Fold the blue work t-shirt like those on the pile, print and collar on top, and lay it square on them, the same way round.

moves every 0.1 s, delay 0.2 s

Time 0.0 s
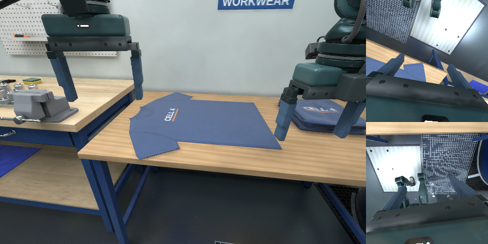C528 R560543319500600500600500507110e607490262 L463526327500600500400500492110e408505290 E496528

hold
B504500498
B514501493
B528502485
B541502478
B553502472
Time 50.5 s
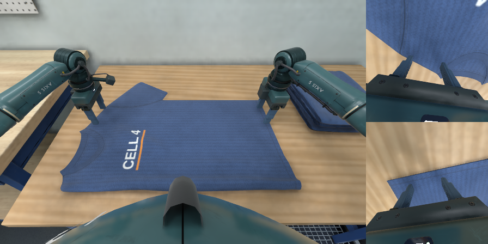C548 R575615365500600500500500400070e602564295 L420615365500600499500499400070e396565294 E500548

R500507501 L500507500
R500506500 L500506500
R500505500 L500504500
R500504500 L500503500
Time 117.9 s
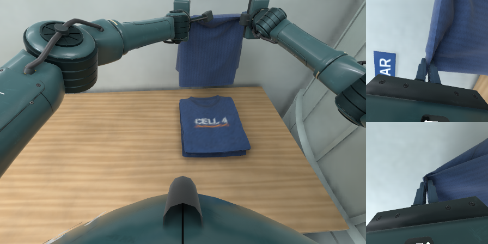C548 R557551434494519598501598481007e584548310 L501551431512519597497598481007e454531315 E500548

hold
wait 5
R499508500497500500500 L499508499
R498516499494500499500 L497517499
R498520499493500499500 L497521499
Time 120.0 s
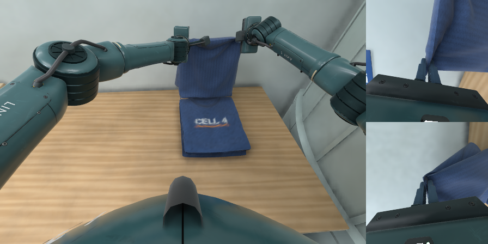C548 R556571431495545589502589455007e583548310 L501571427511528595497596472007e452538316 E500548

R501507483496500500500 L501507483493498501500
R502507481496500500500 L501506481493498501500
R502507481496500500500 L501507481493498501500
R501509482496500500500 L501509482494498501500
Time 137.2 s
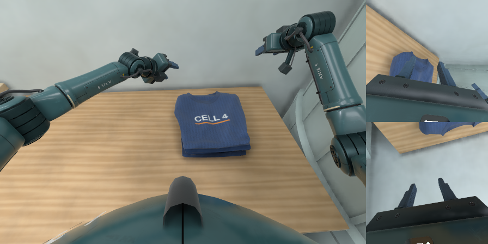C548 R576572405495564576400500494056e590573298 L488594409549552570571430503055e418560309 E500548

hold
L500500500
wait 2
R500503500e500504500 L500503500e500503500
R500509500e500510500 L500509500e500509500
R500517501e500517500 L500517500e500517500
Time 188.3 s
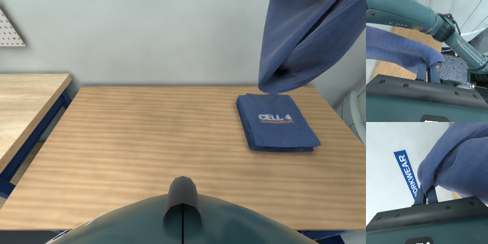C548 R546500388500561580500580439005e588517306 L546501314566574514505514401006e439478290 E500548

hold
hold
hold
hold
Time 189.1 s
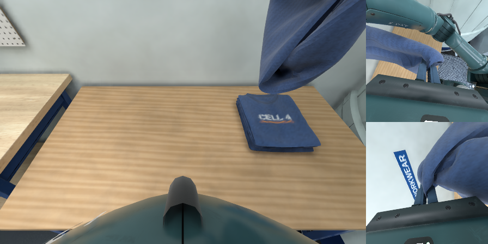C548 R546500388500561580500580439005e588517306 L546501314566574514505514401006e439478290 E500548

L501500497499501500509
R499501501500499500509
R498501502 L501500497
R499500504 L501500496
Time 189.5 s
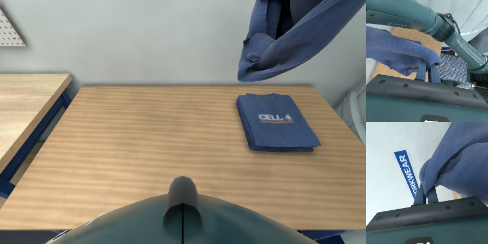C548 R546501388501560580500580440007e588517306 L546501313566574513505513401008e439478290 E500548

R499500504 L501499495
R499500504 L501499495500500499509
R498501504 L501500494
R498501504 L501500495
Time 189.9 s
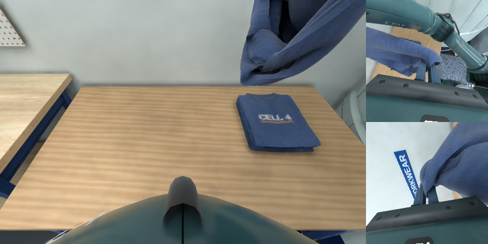C548 R547500389500560580501580440007e588517306 L546500312566574513505513401008e439478289 E500548

R499501504 L501499495
R499501504 L501499495
L501500495
R499500502
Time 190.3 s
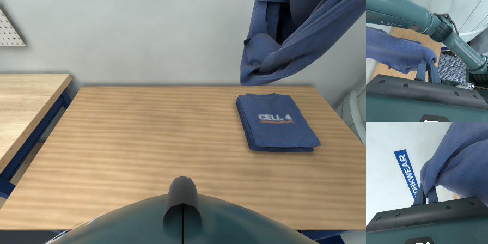C548 R546501390500561580501580439007e587516306 L546501311566574514506514401008e438477289 E500548

hold
hold
R499501502
hold
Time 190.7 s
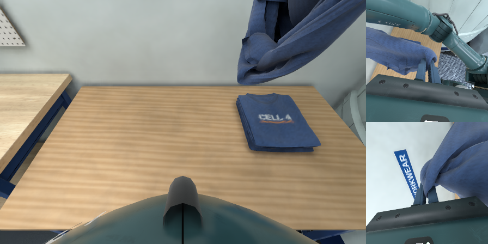C548 R546500390500560580501580439007e587516306 L546501311566574514506514401008e438477289 E500548

hold
hold
hold
hold
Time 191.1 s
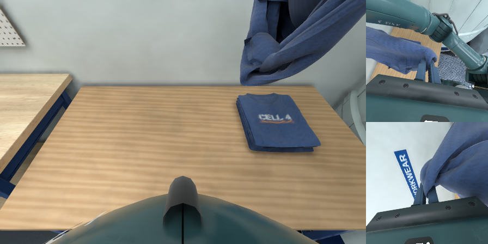C548 R546500390500560580501580440007e587516306 L546501311566574514506514401008e438477289 E500548

hold
hold
hold
hold
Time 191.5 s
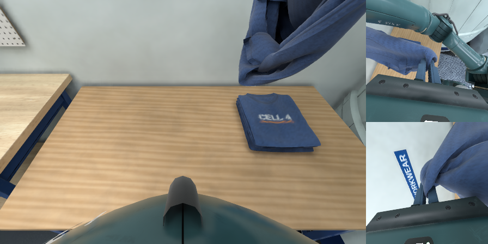C548 R546500390500560580501580440007e587516306 L546501311566574514506514401008e438477289 E500548

hold
hold
hold
hold
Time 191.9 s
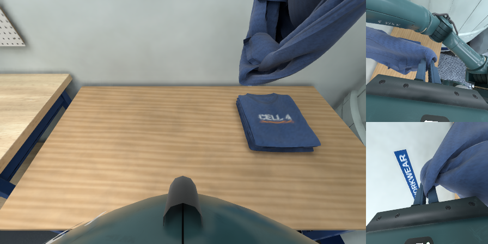C548 R546500390500560580501580440007e587516306 L546501311566574514506514401008e438477289 E500548

hold
hold
hold
hold
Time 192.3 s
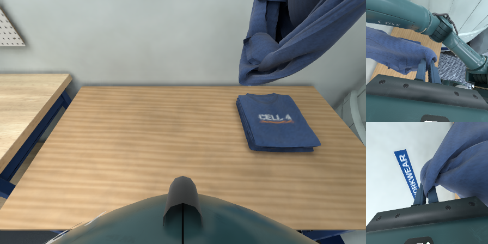C548 R546500390500560580501580440007e587516306 L546501311566574514506514401008e438477289 E500548

hold
L501499499499501500490
L501499501
L501500500
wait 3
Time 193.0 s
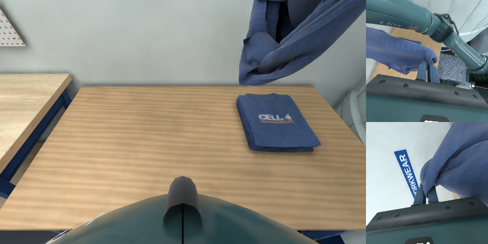C548 R546500390500560580501580440007e587516306 L546501312566574514505514401005e439478289 E500548

hold
hold
hold
hold
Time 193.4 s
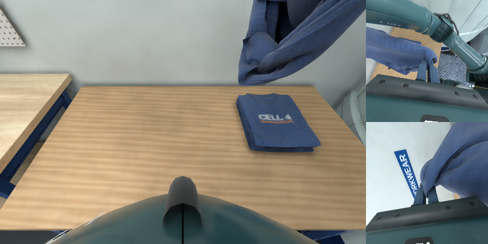C548 R546500390500560580501580440007e587516306 L546501312566574514505514401005e439478289 E500548

R499501499500500501509
R499501498
R499501499501500500509
R499501500
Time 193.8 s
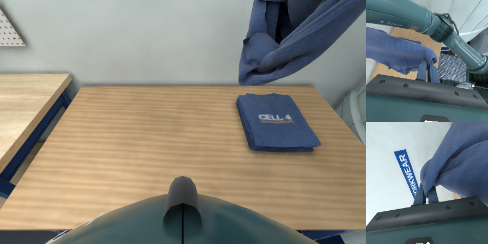C548 R546500389500561580500580439007e587516306 L546501312566574514505514401005e439478289 E500548

R499501501500500500509
R500505501
R499523501
R500536501
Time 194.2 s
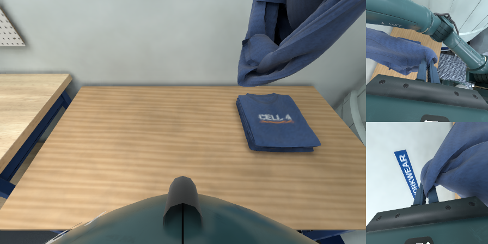C548 R546500389501560580500580440008e587516306 L546501312566574514505514401005e439478289 E500548

R500511502
R499476502500499501509
R497469500
R497486500501500500500
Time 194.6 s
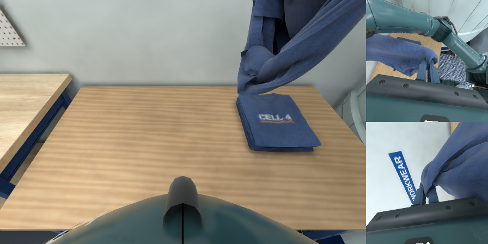C548 R547506389501561580500580439008e590521306 L546501312566574514505513401005e438478289 E500548

hold
R501502502
hold
hold
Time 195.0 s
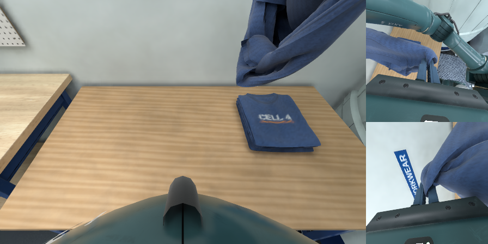C548 R546500389501560580500580440008e587516306 L546501312566574514505514401005e438478289 E500548

hold
hold
hold
hold
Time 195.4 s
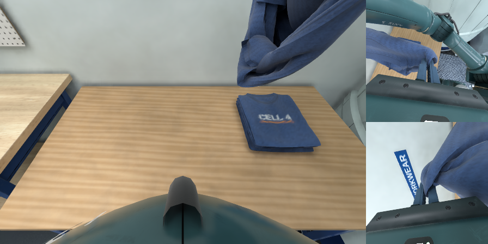C548 R546500389501560580500580440008e588516306 L546501312566574514505514401005e439478289 E500548

hold
hold
hold
hold
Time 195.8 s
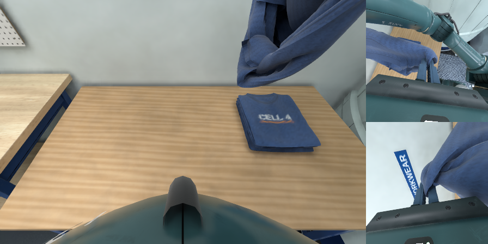C548 R546500389501560580500580440008e588516306 L546501312566574514505514401005e439478289 E500548

hold
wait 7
R496515500499499501490 L499513497
R494529499498499501500e505520503 L496527495499501500500
R493537498497499501500 L495535495498501501500
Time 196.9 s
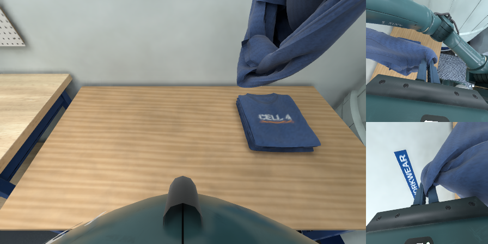C548 R546501389500560580500580440007e588516306 L546501312566574514505514401005e439478289 E500548

R494536498 L495535495498501502500
R494536498498500501500 L496535494
R494536497497500502500 L496535494499500501500
R493536498497499502500 L495535494498500502500
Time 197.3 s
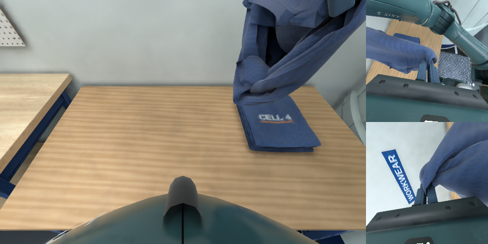C548 R544517388499563577500577437005e591526307 L544516311564575513504513401005e434480291 E500548

R493537498497499502500 L495535494
R493537498497499501500 L495535494498501501500e498504503
R494536497498499501500 L495535494498501501500
R494535497498499501500 L495534494499501502500
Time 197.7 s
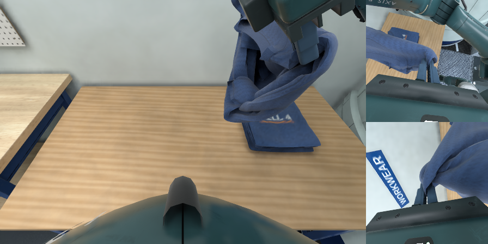C548 R541529387497566575498575434005e593532306 L542529309563577512505512401005e433482293 E500548

R494536497497500502500 L495535494499501502500
R493537497497500502500 L496535494
R493536498498499501500 L495535494498500501500
R493536497498499501500 L495535494498500502500
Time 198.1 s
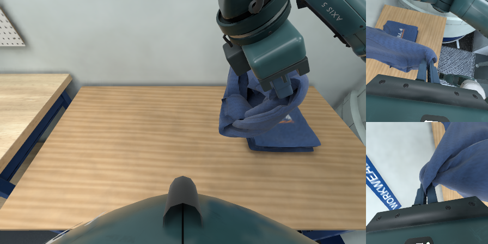C548 R539545385495569572498572430005e595541305 L539545308561579511504511401005e434483294 E500548

R494536497497499501500 L495535494
R494536497497499501500 L496536494498501501500
R494536498497500502500 L495535494498501501500
R493536497498500502500 L495535494498501502500e515500501
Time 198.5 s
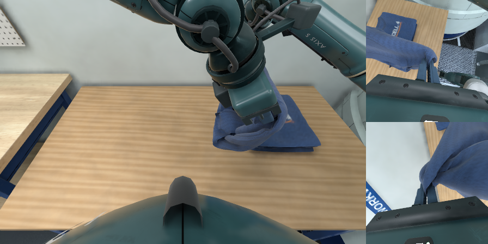C548 R537558384494572569498569428005e596546304 L537557307559580510504510401005e436484295 E500548

R494534497498499501500 L496533494e517498499
R496521498 L498521494
L499508496
R498501500500500501500
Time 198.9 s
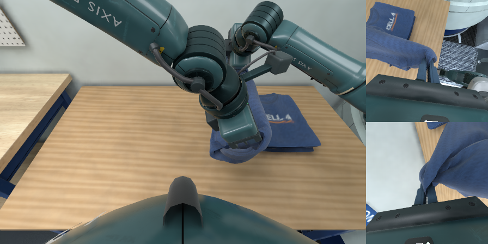C548 R535572382493574567498567426005e596553303 L535571305557582509503509400005e443483295 E500548

L500501497
hold
hold
hold
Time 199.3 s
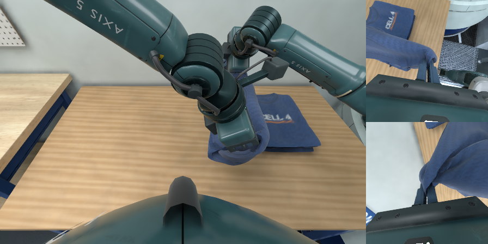C548 R534572382492574567497567426005e596553302 L535572306557582509503509400005e443483295 E500548

hold
hold
hold
hold
hold
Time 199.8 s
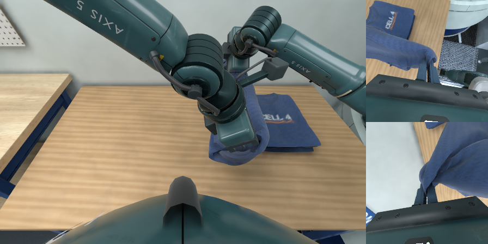C548 R534572382492574567497567426005e596553302 L535572306557582509503509400005e443483295 E500548

hold
R498500501 L499500497501500504500
R496500501500500501500 L498501497504499508500
R495500500 L497501497505498510500
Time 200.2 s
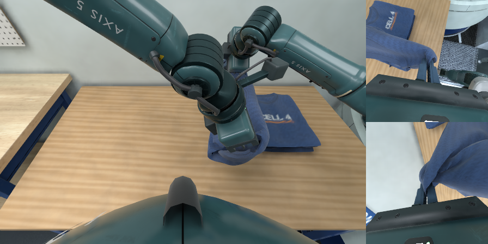C548 R534572382492574567497567426005e596553302 L535572306555583510503510401005e444483294 E500548

R495500500499499502500 L497501498505498510500
R494500501 L497500498505498510500
R494500501 L496501498505498510500
R495500500500500501500 L496501497505498511500
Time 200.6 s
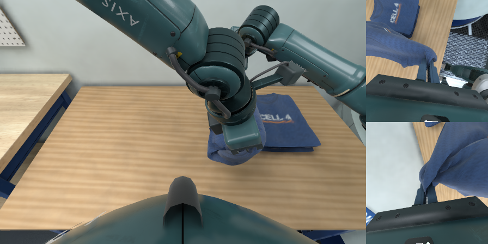C548 R532572382491575566497566425005e595553303 L533572306543588519504518402005e451478288 E500548

R495500500499500502500 L496500497505498511500
R495500501 L497500498505498510500
R495500501 L497500498505498510500
R495500501500499501500 L496500498505498510500
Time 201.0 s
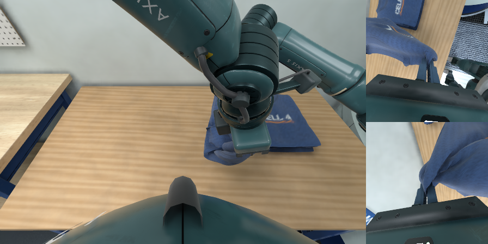C548 R531572382490575565496565424005e594553304 L532572306528592527504527404005e457475283 E500548

R494500500 L496500498505498510500e514499493
R495500500499499502500 L496500498505498510500e511503499
R495501500 L497500498505498509500e510505503
L498500498503499506500
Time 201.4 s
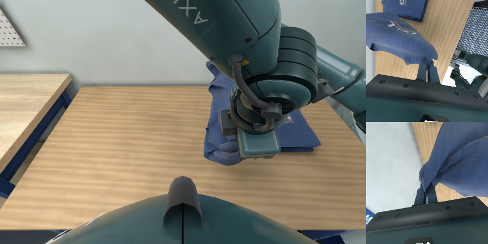C548 R529572382488576564496564424005e593553304 L530571306514593535503535406005e463475280 E500548

hold
R499500500
hold
R499500501
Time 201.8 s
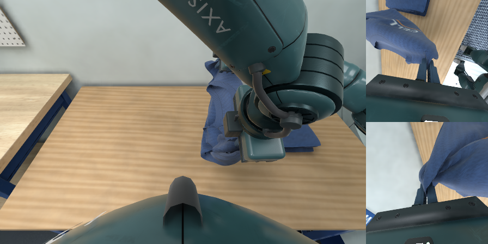C548 R528572382487576564496564423005e593553305 L529571306508592538502538408005e465476281 E500548

hold
hold
hold
hold
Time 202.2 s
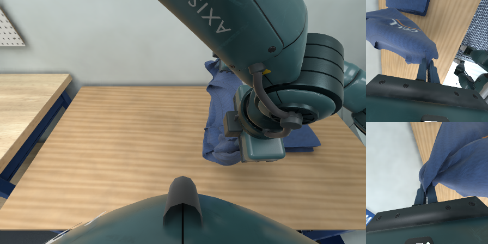C548 R528572382487576564496564423005e593553305 L529571306508592538502538408005e465476281 E500548

hold
hold
hold
hold
hold
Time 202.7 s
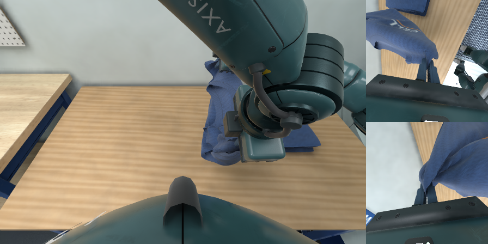C548 R528572382487576564496564423005e593553305 L529571306508592538502538408005e465476281 E500548

hold
hold
hold
hold
hold
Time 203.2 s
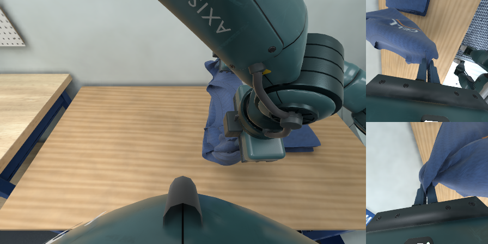C548 R528572382487576564496564423005e593553305 L529571306508592538502538408005e465476281 E500548

hold
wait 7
R493508499498500500500 L494509496498500500500
R487515497496500501500 L487516495496500500500
R482520496494500501500 L482520495495501499500
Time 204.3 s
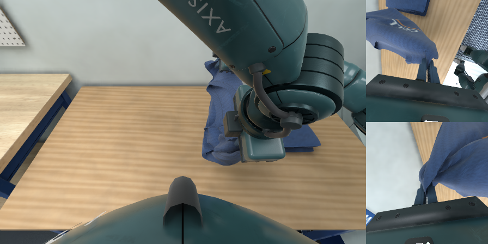C548 R528572382487576564496564423005e593553305 L529572306508592538502538407005e465476281 E500548

R482519497494499500500 L482520495495501499500
R482519497494499500500 L483520495495500500500
R484518496495499501500 L483519495495500500500
R484518496495500501500 L483519495495500500500
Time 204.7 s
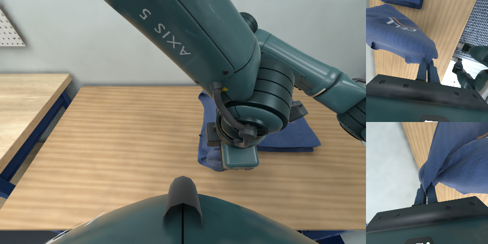C548 R521580381487581557496557418005e588555306 L522580305509594532501532405005e463477283 E500548

R483517496495500500500 L482518495496500500500
R482517497494499500500 L483518496496501500500
R483517497494499500500 L483518496495501500500
R483517497494499500500 L483517496495500500500
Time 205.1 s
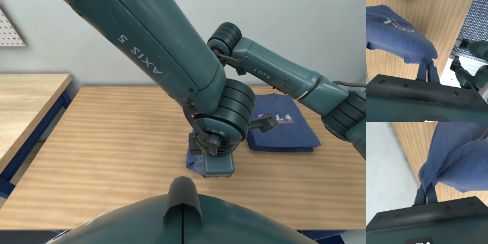C548 R513588379486585550496550413005e581558309 L514588303508596526501526404005e460479287 E500548

R483517496495500500500 L483517497496500500500
R483515496495500500500 L483516497496500500500
R483515496494499500500 L482516497496500501500
R483516497493499500500 L482516498496500502500
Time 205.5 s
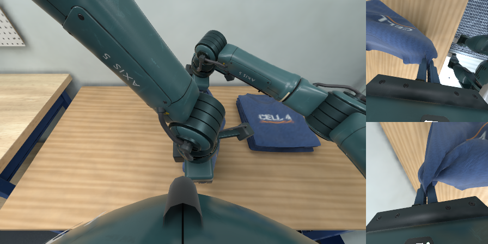C548 R507595378485589544496544410005e576559310 L507594302508597521501521402005e458481290 E500548

R483516496493499500500 L483516498496500502500
R484515496494500500500 L483515498496500502500
R483515496494500499500 L482515498496500502500e492510511
R483515496494500499500 L483515498496500502500e487514514
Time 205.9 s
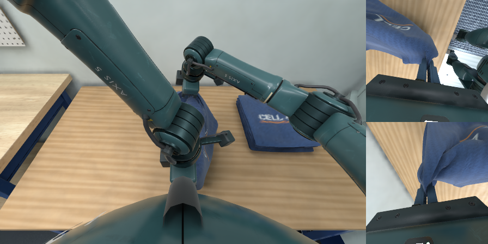C548 R500601376485593535497535406005e568560311 L500601302506599516501516401005e457484293 E500548

R483515496494499499500 L483515498496500502500e488514514
R483515496493499500500 L483514498496500502500e491511511
R483514496493499500500 L483513498496500502500e493510509
R483514496494500500500 L483514498497500502500e487514511
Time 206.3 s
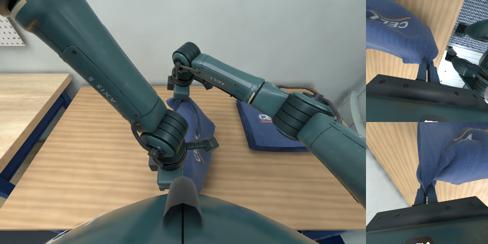C548 R493607375486595526498526404005e559561312 L493607301503599510501510401005e453488298 E500548

R484512497494500500500 L485513499497500502500e482517513
R489508498 L490508499e486513510
L496502500499500501500e494504504
L500500499e499500501
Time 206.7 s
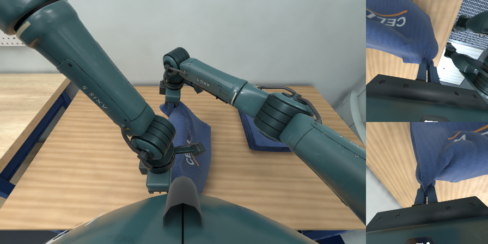C548 R486613373486597517499517401005e548561311 L486613300500600506500506400005e447495304 E500548

hold
hold
hold
hold
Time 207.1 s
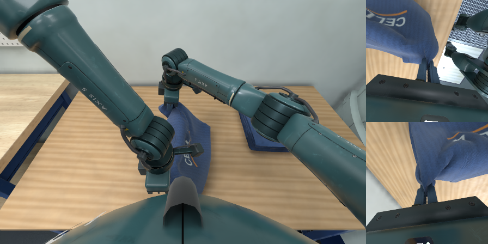C548 R486613373486597517499517402005e548561311 L486613300500600506500506400005e446495304 E500548

hold
R500501500 L500501500
R500506500e498508499 L500506500e499506500
R500513500e498515499 L500513500499501500500e499513500
R500520500e499520500 L500520500e500519500
R500524500e499521500 L500524500e502523501
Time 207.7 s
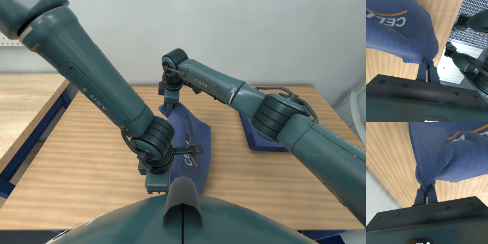C548 R486613373486597517499517402005e547563311 L486613301500600506500506400005e446496304 E500548

R500526500e499522499 L500526499e502524502
R500524500e499522500 L500524499e501523501
R500521500e499521500 L500522500e499522500
R500520500e499521500 L500521500e499521500
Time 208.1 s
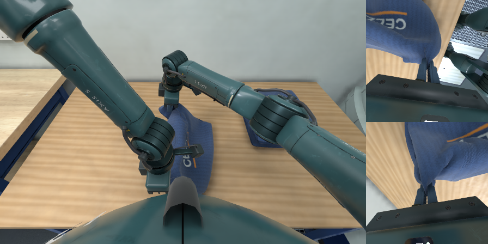C548 R486615373486597517499517402005e547563311 L486615301500600505500505400005e447498305 E500548

R500519500e500520500 L500519500e499520499
R500522500e499521500 L500521500e500521500
R500521500e499520500 L500521499e499521500
R500520500e499520500 L500520499e499520500
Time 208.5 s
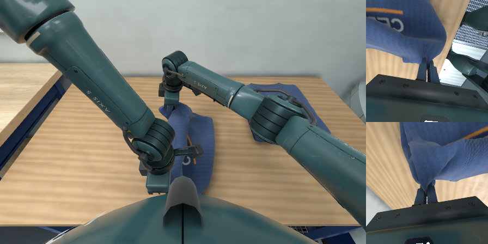C548 R486615373486597517499517402005e547563311 L486615301500600505500505400005e447497305 E500548

R500518500e500519500 L500519500e499519499
R500519500e500520500 L500519500e499520499
R500521500e500521500 L500521500e499521500
R500522500e499521500 L500521499e499521500
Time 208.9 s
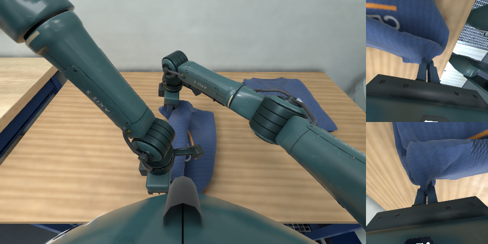C548 R486615373486597517499517402005e547563311 L486615301500600505500505400005e447497305 E500548

R500519500e500520500 L500519499e498519499
R500512500e500516501 L500512500e496514497
Le496506498
R501501500 L500501500
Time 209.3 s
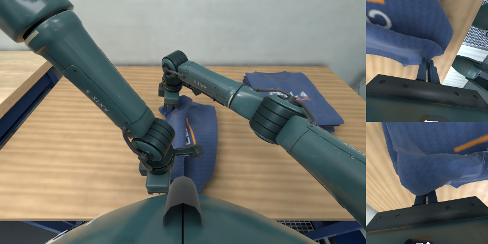C548 R486614373486597517499517402005e547562311 L486614300500600505500505400005e447496304 E500548

hold
hold
hold
hold
